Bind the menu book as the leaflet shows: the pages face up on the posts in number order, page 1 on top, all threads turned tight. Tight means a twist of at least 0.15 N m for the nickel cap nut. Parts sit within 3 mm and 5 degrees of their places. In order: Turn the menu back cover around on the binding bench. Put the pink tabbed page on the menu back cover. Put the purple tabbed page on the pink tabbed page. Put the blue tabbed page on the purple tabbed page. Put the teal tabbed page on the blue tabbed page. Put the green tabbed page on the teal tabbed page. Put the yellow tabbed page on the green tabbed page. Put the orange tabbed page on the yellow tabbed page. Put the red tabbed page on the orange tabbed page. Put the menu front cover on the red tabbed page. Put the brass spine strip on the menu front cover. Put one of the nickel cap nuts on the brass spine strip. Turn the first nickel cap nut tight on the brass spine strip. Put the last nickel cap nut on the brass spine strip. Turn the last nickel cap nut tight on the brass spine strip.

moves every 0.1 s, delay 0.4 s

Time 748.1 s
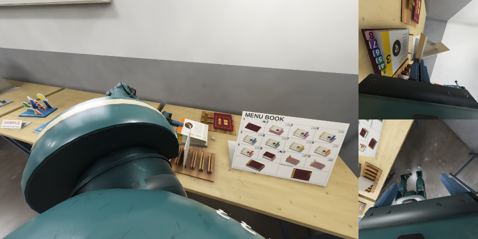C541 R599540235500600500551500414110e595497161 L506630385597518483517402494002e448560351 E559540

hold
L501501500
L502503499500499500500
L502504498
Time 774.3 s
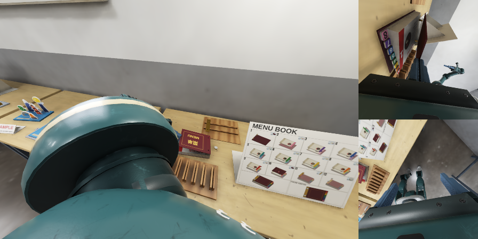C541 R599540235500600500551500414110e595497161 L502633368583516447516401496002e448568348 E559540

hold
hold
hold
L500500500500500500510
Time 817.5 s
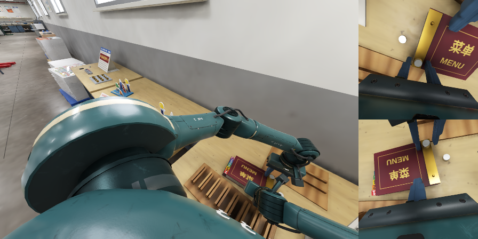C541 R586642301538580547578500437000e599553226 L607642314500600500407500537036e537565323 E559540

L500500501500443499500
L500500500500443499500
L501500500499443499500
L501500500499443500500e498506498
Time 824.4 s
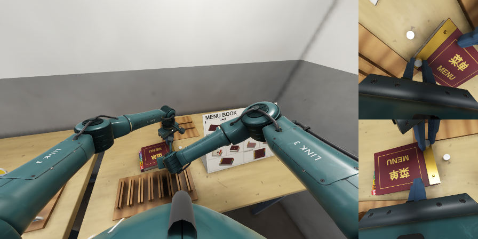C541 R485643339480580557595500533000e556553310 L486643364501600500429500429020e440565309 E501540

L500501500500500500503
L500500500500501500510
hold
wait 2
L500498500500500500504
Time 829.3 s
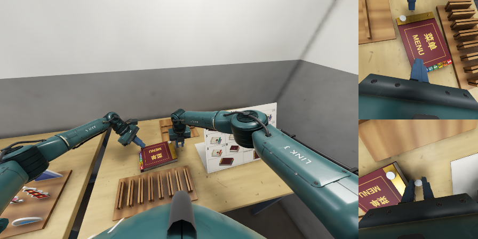C541 R502640357503600500597497524020e551554310 L451637353559580489482500402000e399573290 E501540

R492503493500495502500
R497504497
R499502500500500501500
hold
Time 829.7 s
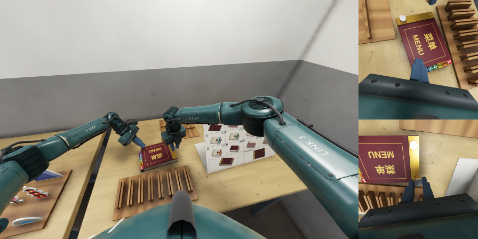C541 R494632345502600499583499556020e554548310 L451637353559580489482500402000e399573290 E501540

hold
hold
R502504500
R503510500
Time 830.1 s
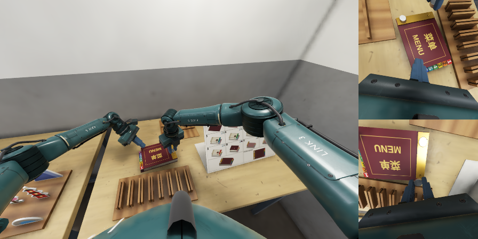C541 R493633344500600500582500558020e554549310 L451637353559580489482500402000e399573290 E501540

R504514501
R503514501
R502511500
R501507500
hold
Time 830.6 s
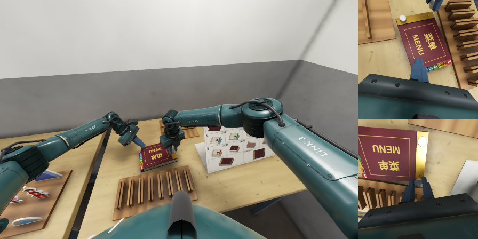C541 R493636344500600500582500557020e554551310 L451637353559580489482500402000e399573290 E501540

hold
hold
hold
hold
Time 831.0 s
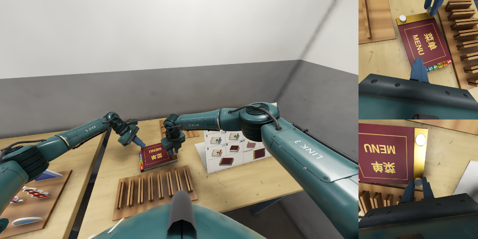C541 R494640344500600500582500557020e553553310 L451637353559580489482500402000e399573290 E501540

R500501500
hold
R500502500
R500503500
R500504500
R500504500
R500503500
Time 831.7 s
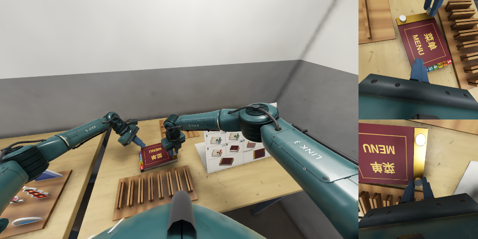C541 R494640344500600500582500558020e553554310 L451637353559580489482500402000e399573290 E501540

R500502500
R500502500
hold
hold
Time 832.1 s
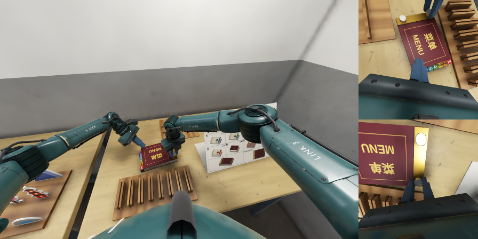C541 R494642344500600500582500558020e553555310 L451637353559580489482500402000e399573290 E501540

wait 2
R500502500500524500500
R500502500500548500500
R500502500500558500500e499496500
R500502500500558500500
R500502500500558500500
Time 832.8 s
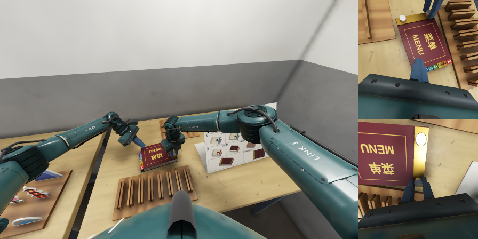C541 R494642344500600500588500547020e553555310 L451637353559580489482500402000e399573290 E501540

R500502500500559500500
R499502500500560500500
R499502500500559500500
R499502500500559500500
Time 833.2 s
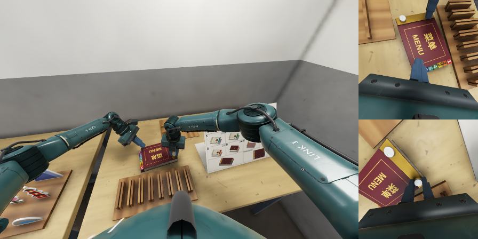C541 R494642344500600500594500465020e552553310 L451637353559580489482500402000e399573290 E501540

R499502500500559500500
R499502500500559500500
R499502500500559500500e497495500
R499502500500559500500
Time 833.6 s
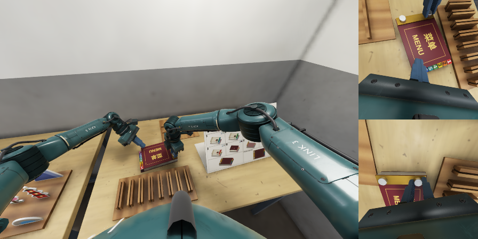C541 R494642344500600500535500406020e552553310 L451637353559580489482500402000e398573290 E501540

R499502500500559500500
R499502500500559500500
R500502500500559500500
R500502500500559500500
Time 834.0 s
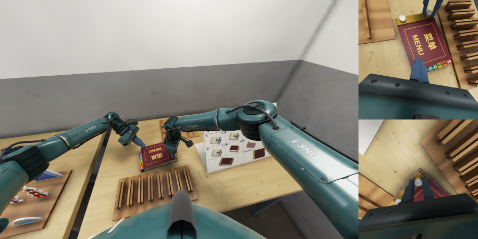C541 R494642344500600500451500413020e551551310 L451637353559580489482500402000e399573290 E501540

R500502500500559500500
R500502500500559500500
R500502500500559500500
R500502500500559500500e495494500
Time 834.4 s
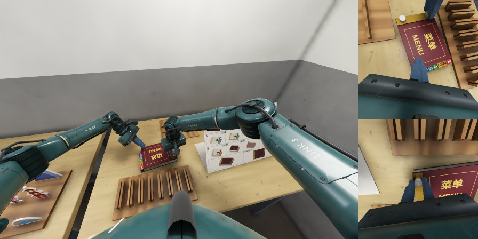C541 R494642344500600500402500479020e551550310 L451637353559580489482500402000e399573290 E501540

R500502500500559500500
R500502500500560500500
R501502500500559500500 L500501500
R501502500500559500500
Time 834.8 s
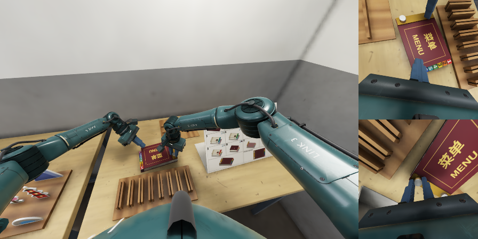C541 R494642344500600500420500560020e550549310 L451637353559580489482500402000e398573290 E501540

R501502500500555500516
R501501500500535500500
R500500500500509500500
R500499500500478500500
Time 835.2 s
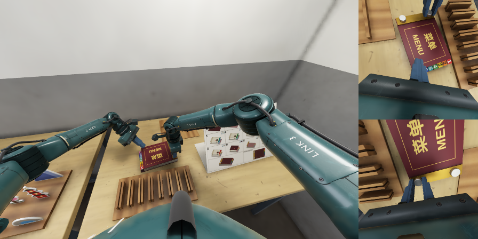C541 R494642344500600500494500600020e548547310 L451638353559580489482500402000e399573290 E501540

R499499499500456500500
R500500500500446500500
R500500500500443500500
R500500500500443500500
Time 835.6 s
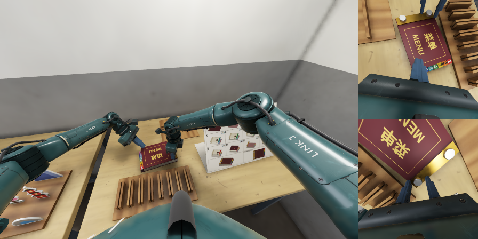C541 R494642344500600500511500599036e548547310 L451638353559580489482500402000e399573290 E501540

R500500500500443500500
R500500500500443500500
R500500500500444500500
R500500500500444500500
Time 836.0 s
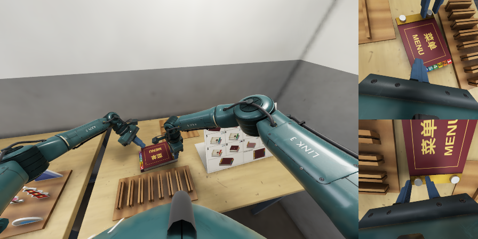C541 R494642344500600500436500576036e550549310 L451638353559580489482500402000e399573290 E501540

R500500500500444500500
R500500500500444500500
R500500500500443500500
R500500500500443500500e501501500
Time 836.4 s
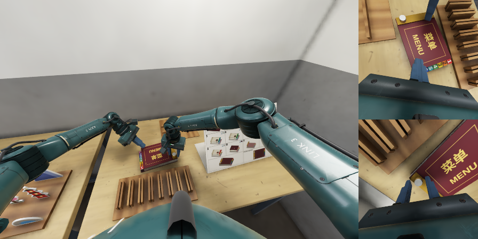C541 R494642344500600500400500504036e551550310 L451638353559580489482500402000e399573290 E501540

R500500501500444500500
R500500501500444500500
R500500500499443500500
R500500500499443500500
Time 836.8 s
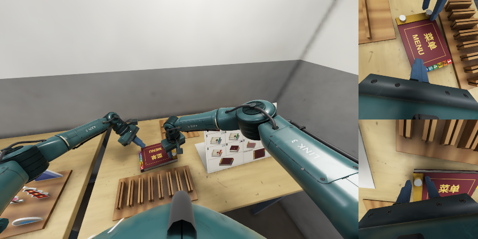C541 R494642344500600500430500429036e551552310 L451638353559580489482500402000e399573290 E501540

R500500500500444501500
R500501500500444501500
R500500500500443500500
R499500500500443500500e498499500
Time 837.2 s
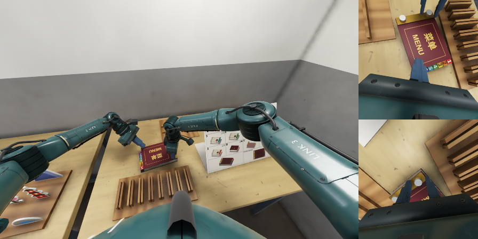C541 R494642344501600500506500400036e552553310 L451637353559580489482500402000e399573290 E501540

R499500500500444500500
R500500500500444500500
R500500500500443500500
R500500500500444500500
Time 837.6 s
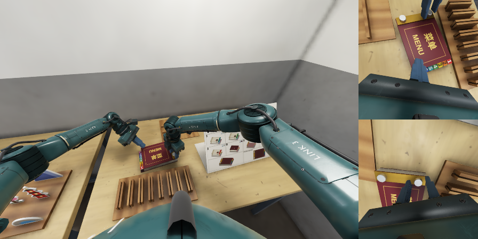C541 R494642344500600500578500437036e552554310 L451637353559580489482500402000e399573290 E501540

R500500500500444500500
R500500500500443500500
R500500500500447500500
R500500500500467500500
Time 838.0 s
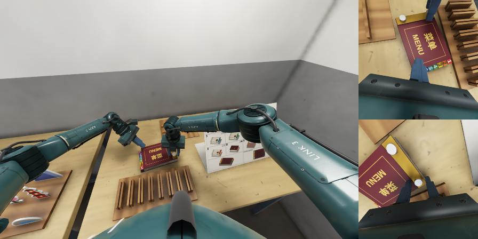C541 R494642344500600500599500514036e553554310 L451638353559580489482500402000e399573290 E501540

R500500500500488500500
hold
hold
R501500500500501500464
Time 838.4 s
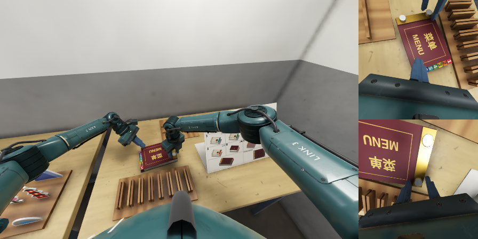C541 R494642344500600500567500575036e553555310 L451638353559580489482500402000e399573290 E501540

R501500500500505500500
R501500500500523500500
R501500500500543500500
R501500500500554500500e498496501
R501501500500557500500
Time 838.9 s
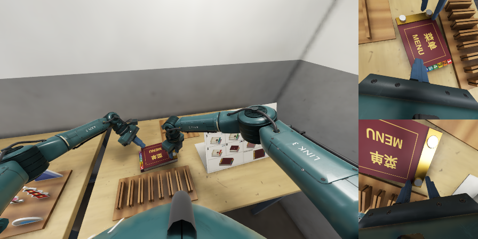C541 R494642344500600500566500575028e553555310 L451638353559580489482500402000e399573290 E501540

R500501500500557500500
R500501500500557500500
R500501500500556500500
R500501500500556500500
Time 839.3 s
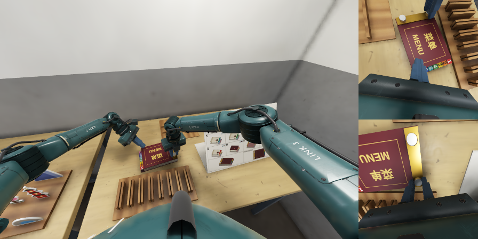C541 R494642344500600500598500522020e553554310 L451638353559580489482500402000e399573290 E501540

R500501500500556500500
R500501500500557500500
R500501500500557500500e499496500
R500501500500557500500
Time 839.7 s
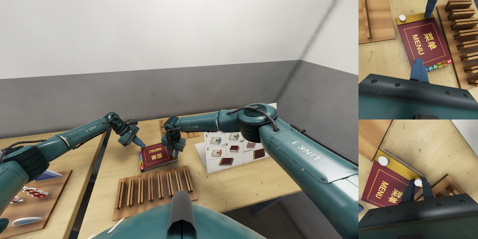C541 R494642344500600500582500443020e553554310 L451638353559580489482500402000e399573290 E501540

R500501500500556500500
R500501500500557500500
R500501500500557500500
R500501500500557500500
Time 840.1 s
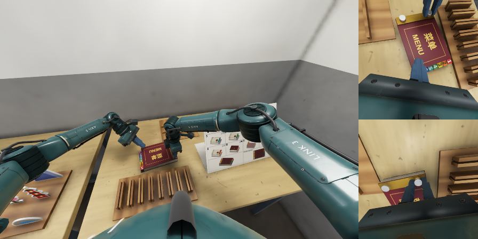C541 R494642344500600500513500401020e552552310 L451637353559580489482500402000e399573290 E501540

R500501500500556500500e498497500
R500501500500556500500
R500501500500557500500
R500501500500557500500
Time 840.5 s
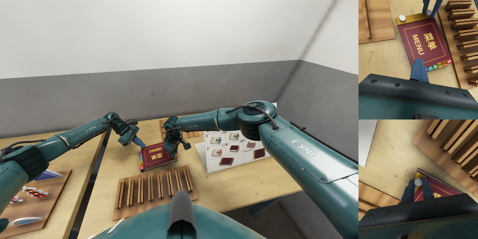C541 R494642344500600500435500424020e552552310 L451637353559580489482500402000e399573290 E501540

R500501500500556500500e497495500
R500501500500556500500
R500501500500557500500
R500501500500557500500
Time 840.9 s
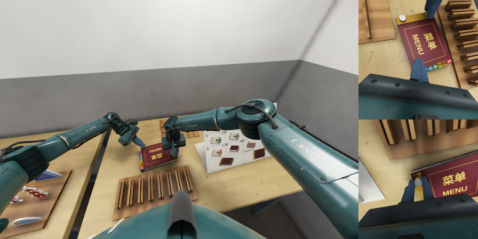C541 R494642344500600500400500497020e551551310 L451637353559580489482500402000e399573290 E501540

R500501500500556500500
R500501499500556500500
R500502499500557500500
R500502499500553500516
